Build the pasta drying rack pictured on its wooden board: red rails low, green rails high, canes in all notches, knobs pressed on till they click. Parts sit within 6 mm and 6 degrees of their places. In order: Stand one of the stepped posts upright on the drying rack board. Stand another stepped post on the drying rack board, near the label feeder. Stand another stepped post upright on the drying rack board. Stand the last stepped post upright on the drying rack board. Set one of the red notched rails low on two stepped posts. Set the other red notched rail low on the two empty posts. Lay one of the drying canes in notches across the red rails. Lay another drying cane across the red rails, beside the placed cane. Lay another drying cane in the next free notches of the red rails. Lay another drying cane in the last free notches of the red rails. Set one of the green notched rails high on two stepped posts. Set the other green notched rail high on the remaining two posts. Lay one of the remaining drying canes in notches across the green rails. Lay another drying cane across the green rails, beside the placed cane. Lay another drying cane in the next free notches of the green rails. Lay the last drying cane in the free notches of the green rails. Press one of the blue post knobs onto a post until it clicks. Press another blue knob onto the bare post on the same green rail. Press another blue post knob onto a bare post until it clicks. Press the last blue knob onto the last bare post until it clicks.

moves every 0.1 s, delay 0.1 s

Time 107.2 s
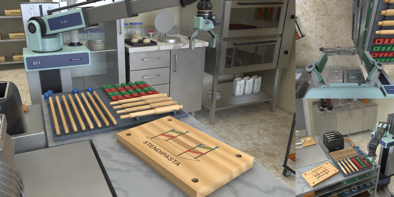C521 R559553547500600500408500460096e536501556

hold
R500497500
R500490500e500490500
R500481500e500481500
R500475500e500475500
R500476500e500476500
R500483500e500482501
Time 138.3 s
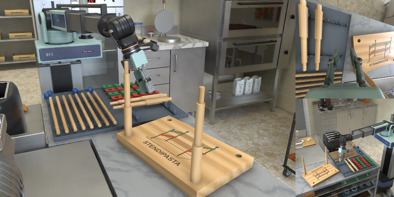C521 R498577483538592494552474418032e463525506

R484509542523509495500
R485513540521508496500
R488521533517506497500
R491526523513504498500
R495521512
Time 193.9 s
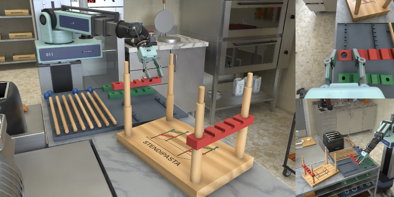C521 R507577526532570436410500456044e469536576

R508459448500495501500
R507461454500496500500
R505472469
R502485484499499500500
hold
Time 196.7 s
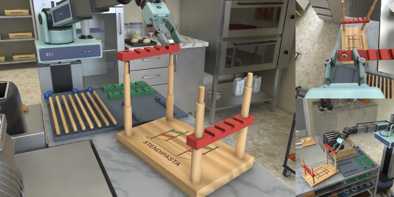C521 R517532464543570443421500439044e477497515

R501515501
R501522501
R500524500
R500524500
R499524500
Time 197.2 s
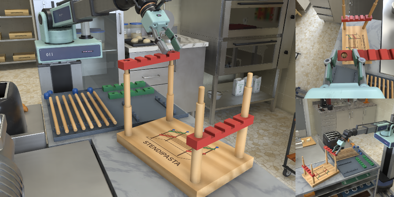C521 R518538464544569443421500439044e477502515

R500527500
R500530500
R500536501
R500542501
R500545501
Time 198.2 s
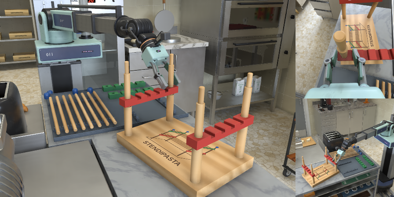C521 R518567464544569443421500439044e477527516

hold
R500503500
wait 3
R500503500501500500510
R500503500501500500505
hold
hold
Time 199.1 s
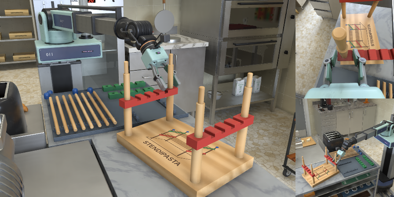C521 R518568464544569443421500439049e476529516

hold
hold
R494489510
R486479520
R475474530502501501500
R466479534505502503500
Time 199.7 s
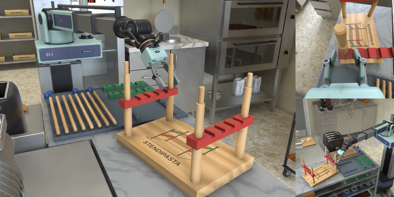C521 R516566466544569443421500439049e475527518

R456497532509504505500
R448514530513505507500
R442524529516506508500
R439527529517507509500
R438526530517507509500
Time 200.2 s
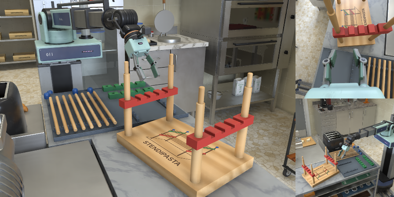C521 R498565479537579451418503443049e462521527

R438527530516508510500
R438528529516508510500
R439528529516508511500
R439527529516508511500
R442526528515508510500
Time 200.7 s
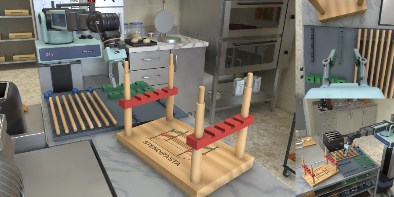C521 R473576492521592468412503453049e447524531

R454529522511506508500
R470530515507504506500
R485523507
R494513503502501502500
hold
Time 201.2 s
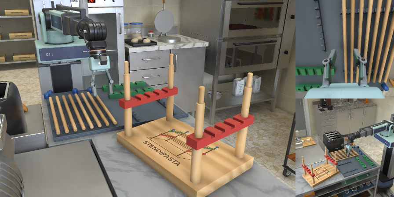C521 R455587500509598480408500460049e437532533

hold
hold
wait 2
R501513500500500500467
R502525501499501500500
R502531501
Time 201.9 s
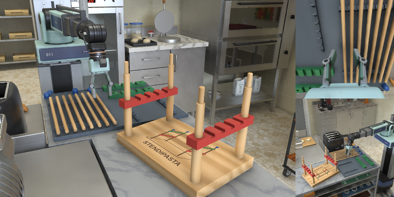C521 R455589500508598481408500461049e437533533

R501527501
R500517500
hold
hold
hold
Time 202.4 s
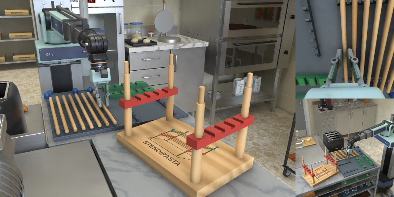C521 R455599500508598480408500462016e438541533

hold
hold
hold
R500500500500500500484
hold
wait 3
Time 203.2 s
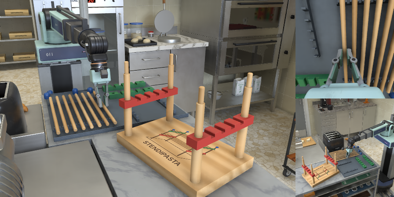C521 R455599500508598480408500462011e438541533

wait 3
R500485500
R501469499
R506450496500499499500
R512441491499498497500
R522439482498497496500
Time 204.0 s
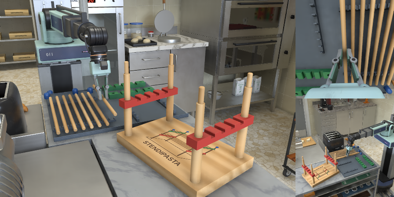C521 R456588500508598480408500461011e438534533

R530443475497496495500
R537452468497496495500
R541461465498496495500
R542470463499496496500
R542478462501496497500
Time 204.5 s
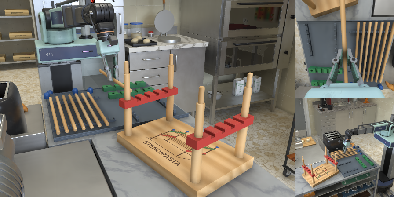C521 R469567489516596478410505456011e446516524

R544483459502495498500
R547487455503495498500
R550490451503495498500
R551493449503495498500
R551495449503494498500
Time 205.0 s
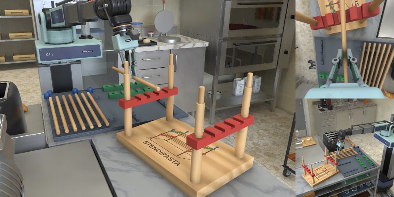C521 R488561471520596482413509451011e462510504

R550497448503494498500
R551496449504494497500
R552495449504495497500
R553493451504495497500
R554492453503495497500
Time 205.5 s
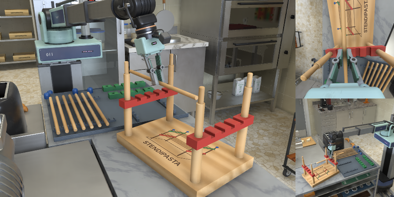C521 R510559449524596490418515444011e480507479

R555494456503496497500
R553499460503496497500
R543510469
R529519479501498498500
R515518490
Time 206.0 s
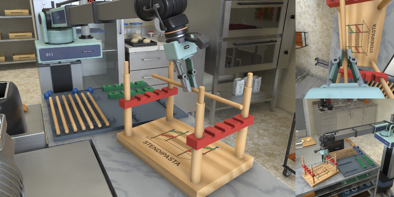C521 R530559433528596495422520441011e499506457

hold
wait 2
R500500500
hold
hold
R500506500501500500500
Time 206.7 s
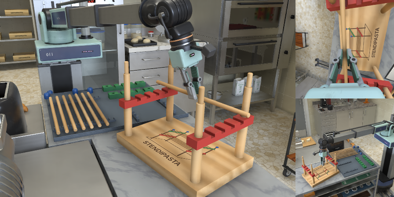C521 R533563431529596495422520440011e502511454

R500512499
R500517499
R500517499500501499500
hold
R500506501
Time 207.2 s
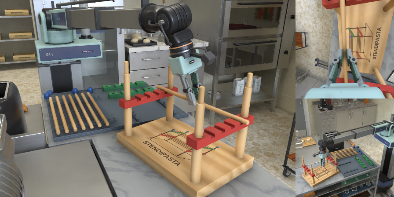C521 R533568431529596496422521441011e502515454

R500502501500500500500
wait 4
R500501500500500500510
R500501500500500500505
hold
hold
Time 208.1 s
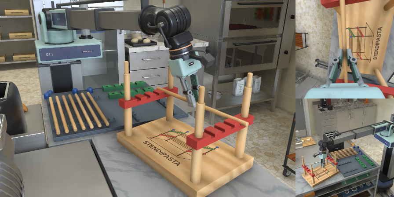C521 R533569431529595496422521441011e502516454

hold
hold
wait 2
R497487499
R492475500
R480468507500501501500
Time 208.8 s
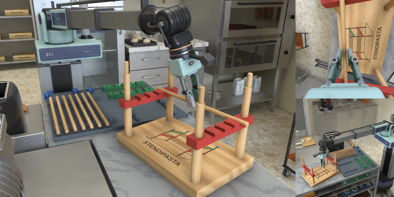C521 R533567431529595496422521441016e502516454

R469472518499502502500
R458484529499504503500
R452496538499504504500
R449505542499505504500
R449508543498504504500
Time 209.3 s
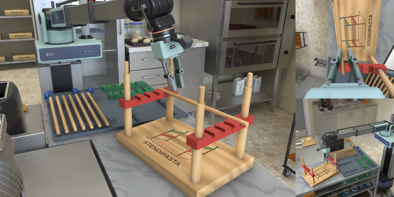C521 R518559440526596494419518444016e491507463

R452508541498504503500
R454508538498504503500
R455508537499504503500
R454510537499504504500
R452513539499504504500
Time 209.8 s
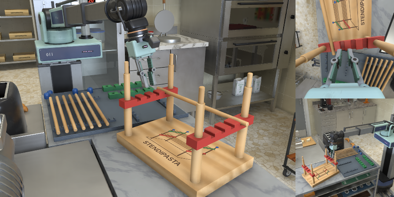C521 R498563457521597490415513448016e474510482

R451516541499504504500
R450520541498504504500
R450523542498504503500
R449524541498505503500
R449523542498505503500
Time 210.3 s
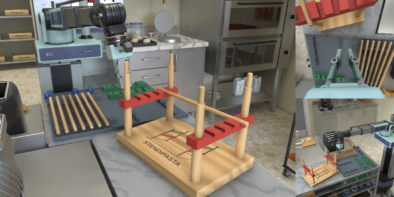C521 R478570474516598486412507453016e458516501

R449520542498505504500
R449519543498504504500
R450521542498504504500
R453525538498504503500
R464529529
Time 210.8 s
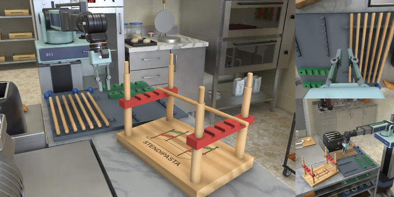C521 R457579491510598482409502459016e441524521

R476531519
R488523510500501501500
hold
R499504501
hold
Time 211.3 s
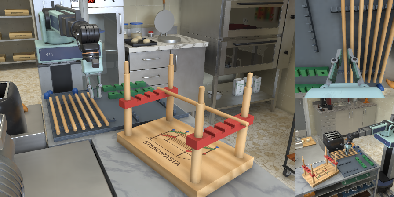C521 R449588498508598481408500461016e432532531

hold
hold
hold
R500512500
R500524500
R500531500
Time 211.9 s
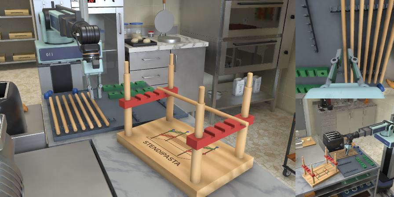C521 R449590498508598481408500461016e432533531

R500528500
R500517501
hold
R500502500
R500501500
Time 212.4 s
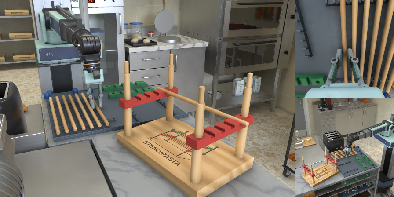C521 R449599498508598481408500461016e433541531

hold
hold
hold
R500500500500500500484
hold
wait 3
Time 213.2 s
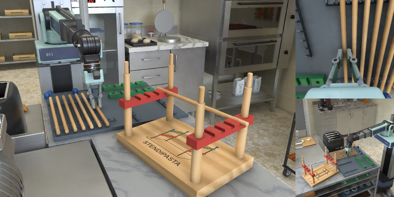C521 R449599498508598481408500461011e433541531

hold
R500484500
R501468499
R507450495498499500500
R515442490497498499500
R526442482495497498500
R535446475495496497500
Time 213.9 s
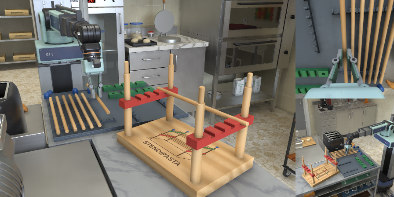C521 R451586497508598480408500460011e434530530

R542454468495496497500
R544462465496496498500
R543471464497496499500
R541477464498496500500
R543481460500496500500
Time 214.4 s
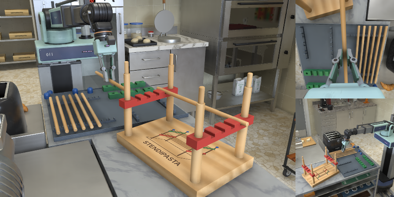C521 R467567484512596475410500455011e447515520

R546484456501495500500
R550488452502495501500
R551492451502495501500
R552495450502495501500
R551497449502495501500
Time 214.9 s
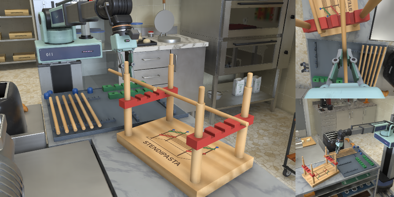C521 R486561466513596477414499450011e465509500

R551497449502495501500
R551496449502496501500
R551493449502496501500
R551492449502496501500
R551494450502495501500
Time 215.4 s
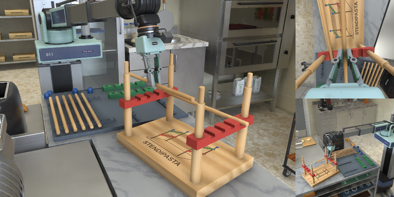C521 R507559445513597481417500444011e486507477

R548499453501495501500
R538510463
R526518474500498500500
R513517487
R505510495
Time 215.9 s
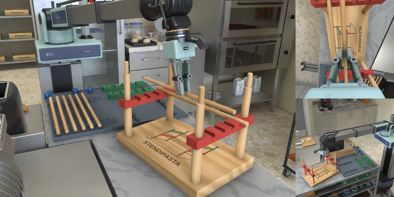C521 R525560427512598483420499439011e503507457

hold
hold
hold
hold
hold
R500506500501500500500
